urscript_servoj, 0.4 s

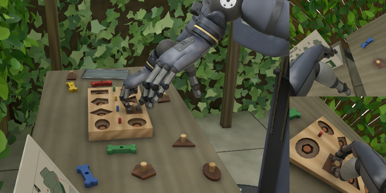R joints 24 22 -47 113 -2 -94 59, 501 -112 51, 4 -4 -100, 98 -21 5, 15, tips 15 32 124, 24 62 125, 7 62 125, -10 41 57, -22 41 52. L joints 80 64 -69 104 68 -72 36, 581 310 271, 0 0 -100, -100 9 0, 96, tips 15 12 123, 21 -106 124, 4 -106 125, -13 -107 122, -28 -104 102. Torso joints 720. Base. Camera 933 959 594, -37 -84 -40, -92 40 1
servoj([0.4239, 0.3768, -0.8127, 1.9740, -0.0413, -1.6458, 1.0229]) # right
rq_move(216) # right
set_thumb([0.015, 0.032, 0.124]) # right
set_index([0.024, 0.062, 0.125]) # right
set_middle([0.007, 0.062, 0.125]) # right
set_ring([-0.010, 0.041, 0.057]) # right
set_little([-0.022, 0.041, 0.052]) # right
servoj([1.3971, 1.1085, -1.2067, 1.8193, 1.1798, -1.2586, 0.6230]) # left
rq_move(0) # left
set_thumb([0.015, 0.012, 0.123]) # left
set_index([0.021, -0.106, 0.124]) # left
set_middle([0.004, -0.106, 0.125]) # left
set_ring([-0.013, -0.107, 0.122]) # left
set_little([-0.028, -0.104, 0.102]) # left
set_torso([0.720])
set_base([0.000, 0.000, 0.0000])

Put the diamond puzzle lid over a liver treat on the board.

servoj([0.4390, 0.4118, -0.7819, 2.0702, 0.0235, -1.6931, 0.9602]) # right
rq_move(183) # right
set_thumb([0.015, 0.026, 0.124]) # right
set_index([0.024, 0.068, 0.125]) # right
set_middle([0.007, 0.069, 0.125]) # right
set_ring([-0.010, 0.040, 0.065]) # right
set_little([-0.021, 0.039, 0.058]) # right
servoj([1.3977, 1.1084, -1.2067, 1.8210, 1.1792, -1.2597, 0.6245]) # left
set_base([0.000, 0.000, -0.0001])
